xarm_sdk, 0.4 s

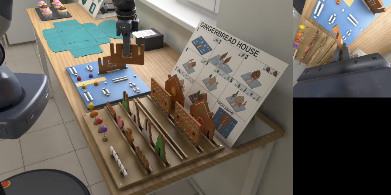R 438 249 182, 0 0 -100, 6 100 0, 7. Base. Camera 578 -691 620, -6 82 -57, 100 8 1
arm.set_servo_cartesian([438.4, 249.5, 181.6, -179.9, 0.2, 176.7])
arm.set_gripper_position(50)
base.move(0.0, 0.0, 0.0)

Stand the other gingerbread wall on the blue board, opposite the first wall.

arm.set_servo_cartesian([412.4, 295.0, 140.5, -180.0, -0.3, 194.0])
